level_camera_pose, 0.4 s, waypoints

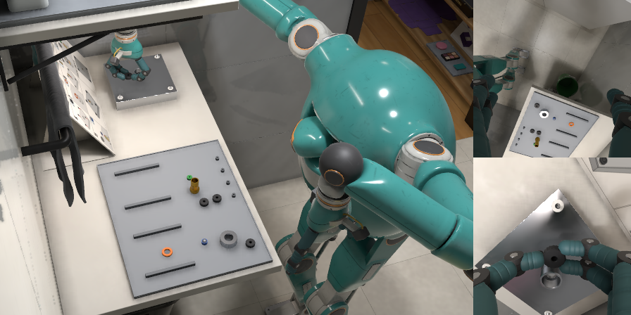R -231 1276 1466, 0 100 0, -95 0 31, 13, tips 0 -16 129, 12 15 130, -12 15 130. L 222 1030 728, 1 100 0, -76 1 -65, 126, tips 0 75 145, 12 -74 147, -12 -74 147. Base. Camera 1350, 5 74 68, 100 -6 0
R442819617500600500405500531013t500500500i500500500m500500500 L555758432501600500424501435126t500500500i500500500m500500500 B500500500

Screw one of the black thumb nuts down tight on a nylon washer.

R428820639500600501403500524000t500506497i500496498m500496498
